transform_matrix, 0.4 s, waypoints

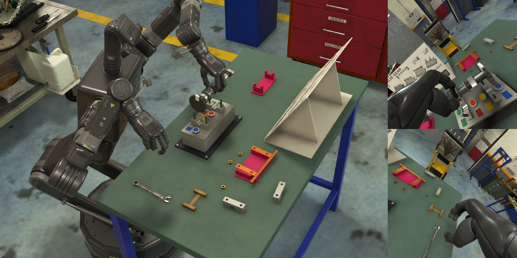R 343 -340 1060, 0 0 -100, 90 -43 0, 34, tips 15 22 124, 24 71 125, 7 71 125, -10 40 66, -21 39 59. L 459 2 1050, 0 0 -100, -92 39 0, 21, tips 14 -27 124, 24 -60 125, 6 -66 126, -10 -43 56, -22 -41 51. Camera 797 -1372 2119, -22 71 -67, 97 23 -7
right matrix: 0.427 0.904 -0.001 0.343 0.904 -0.427 0.003 -0.340 0.002 -0.002 -1.000 1.060; gripper: 0.034; thumb: 0.015 0.022 0.124; index: 0.024 0.071 0.125; middle: 0.007 0.071 0.125; ring: -0.010 0.040 0.066; little: -0.021 0.039 0.059
left matrix: -0.386 -0.922 -0.003 0.459 -0.922 0.386 0.002 0.002 0.000 0.003 -1.000 1.050; gripper: 0.021; thumb: 0.014 -0.027 0.124; index: 0.024 -0.060 0.125; middle: 0.006 -0.066 0.126; ring: -0.010 -0.043 0.056; little: -0.022 -0.041 0.051

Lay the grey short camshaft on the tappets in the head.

right matrix: 0.427 0.904 -0.001 0.343 0.904 -0.427 0.002 -0.340 0.001 -0.001 -1.000 1.061; ring: -0.010 0.041 0.065; little: -0.021 0.039 0.058
left matrix: -0.387 -0.922 0.021 0.434 -0.922 0.387 -0.006 -0.045 -0.002 -0.022 -1.000 1.018; gripper: 0.006; thumb: 0.017 -0.055 0.114; index: 0.022 -0.046 0.120; middle: 0.005 -0.051 0.120; ring: -0.011 -0.044 0.056; little: -0.021 -0.041 0.051
